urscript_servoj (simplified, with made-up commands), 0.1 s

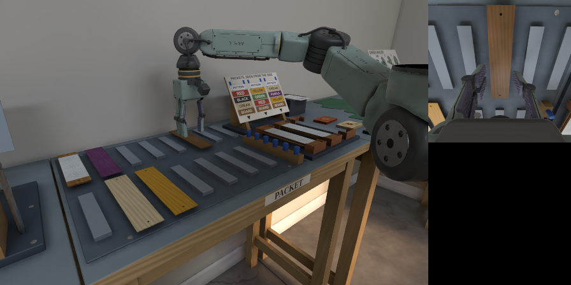R joints 39 110 -87 90 -70 93 -128, 759 79 39, 0 0 -100, 1 -100 0, 53. Torso joints 586. Base. Camera 151 440 260, 75 -55 -36, -59 -80 -1
servoj([0.6768, 1.9136, -1.5173, 1.5704, -1.2295, 1.6181, -2.2419])
rq_move(142)
set_torso([0.586])
set_base([0.000, 0.000, 0.0000])

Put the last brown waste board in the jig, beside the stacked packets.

servoj([0.6838, 1.8963, -1.5318, 1.5919, -1.2458, 1.5980, -2.2341])
